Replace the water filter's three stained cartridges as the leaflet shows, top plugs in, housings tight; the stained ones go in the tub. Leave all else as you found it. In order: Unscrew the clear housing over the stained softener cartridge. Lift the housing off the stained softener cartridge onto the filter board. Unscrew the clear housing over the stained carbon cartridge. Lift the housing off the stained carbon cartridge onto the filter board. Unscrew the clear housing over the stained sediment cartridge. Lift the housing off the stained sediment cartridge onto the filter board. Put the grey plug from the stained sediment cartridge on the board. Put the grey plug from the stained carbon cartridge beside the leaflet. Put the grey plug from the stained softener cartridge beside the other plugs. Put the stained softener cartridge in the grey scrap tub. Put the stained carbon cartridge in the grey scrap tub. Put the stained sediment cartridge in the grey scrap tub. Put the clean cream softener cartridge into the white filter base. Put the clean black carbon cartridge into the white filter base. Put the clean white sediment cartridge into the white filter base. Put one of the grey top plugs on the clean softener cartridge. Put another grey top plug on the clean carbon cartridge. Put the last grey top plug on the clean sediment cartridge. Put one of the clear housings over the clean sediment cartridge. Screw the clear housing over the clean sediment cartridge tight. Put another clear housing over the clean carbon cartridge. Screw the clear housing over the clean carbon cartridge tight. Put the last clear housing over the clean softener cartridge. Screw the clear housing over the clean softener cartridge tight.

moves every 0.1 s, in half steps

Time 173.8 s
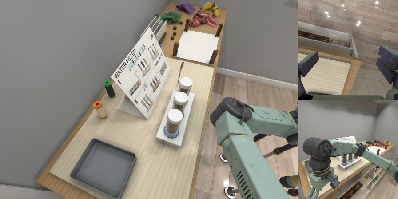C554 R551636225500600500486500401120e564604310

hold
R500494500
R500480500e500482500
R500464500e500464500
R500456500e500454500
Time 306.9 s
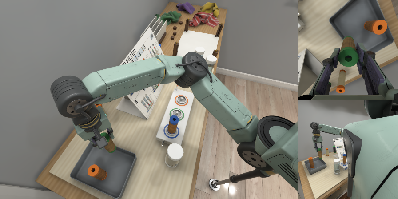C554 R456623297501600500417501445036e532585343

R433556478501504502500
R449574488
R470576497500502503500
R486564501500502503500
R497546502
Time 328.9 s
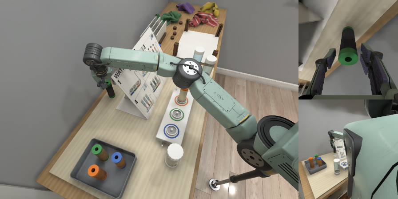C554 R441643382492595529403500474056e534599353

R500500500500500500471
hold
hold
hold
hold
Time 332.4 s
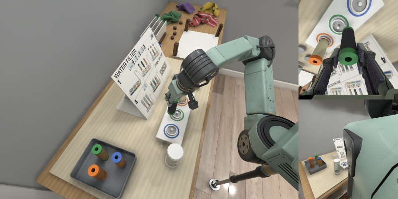C554 R526623342487595528408499461036e604588372

R560506520e579502486
R532502509500500497500e546490485
hold
R501500502
hold
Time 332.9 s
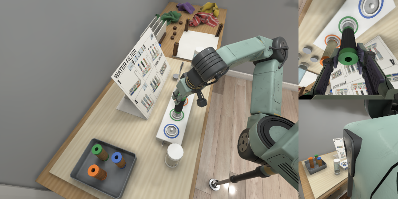C554 R531623344488595528408500461036e615588370

hold
hold
R500512500
R500524500
R500530503
R500532500
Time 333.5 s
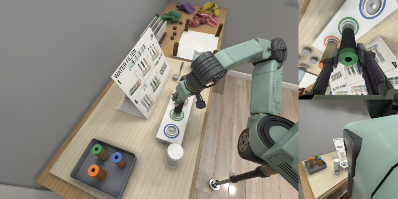C554 R531628344488595528408500461036e615590370

R500530500
R500524500
R500518500
R500512500
R500506500
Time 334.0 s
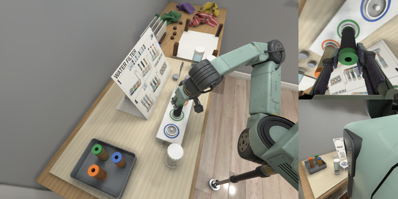C554 R531634344488595528408500461036e615593371

hold
hold
R500502500499500498520
hold
hold
hold
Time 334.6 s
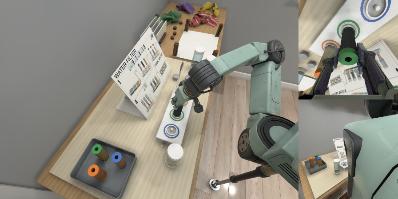C554 R531634344489595528408500461036e615593371

hold
hold
hold
hold
R500488500
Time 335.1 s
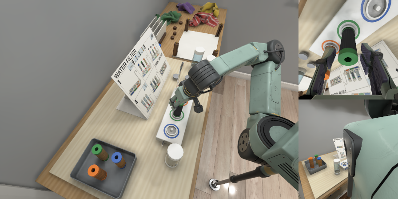C554 R531634344489596527408500461056e615593371

R500466500
R500448503
R495440506497498500500
R484444525494498499500
R467454550490500497500
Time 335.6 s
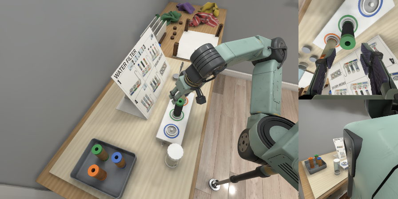C554 R530621346489596525408500460056e614589370

R456466571487500492500
R451478582484500492500
R452484586484500492500
R453488590481500492500
R451492589484498492500e446500505
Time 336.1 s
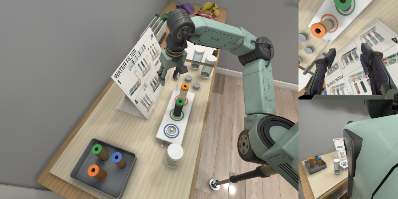C554 R518615367496599509408500460056e602590373

R451494589485498494500e449480496
R459492576489500496500e454478492
R470492557
R482498536500500500500
R492500516
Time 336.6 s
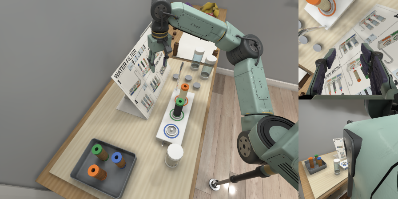C554 R509613385500600500409500459056e590588372

hold
hold
R500500500500500500500
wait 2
B500499500
B501496501
